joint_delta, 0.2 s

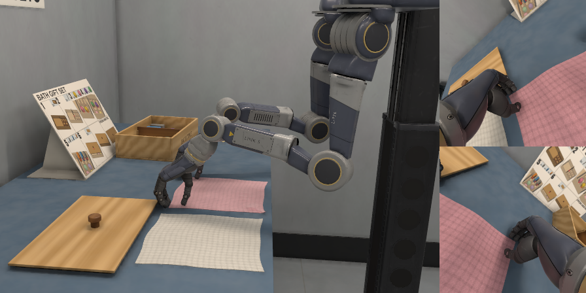R joints 17 9 -35 90 -5 -62 22, 501 -110 16, 0 5 -100, 100 -1 0, 27, tips 15 26 125, 21 68 125, 4 68 125, -13 69 122, -28 71 109. L joints 26 14 -47 89 -2 -63 24, 508 113 15, -2 -4 -100, -100 1 2, 28, tips 15 -25 125, 21 -69 126, 4 -68 125, -12 -69 122, -28 -71 109. Torso joints 637. Base. Camera 301 1261 475, 8 -96 -26, -100 -8 2

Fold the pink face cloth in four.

R500501500496500503501482t500506500i500497500m500495500r500494500l500495500 L499502500497501501501490t500495500i500507500m500505500r500506500l500505500 B500500500
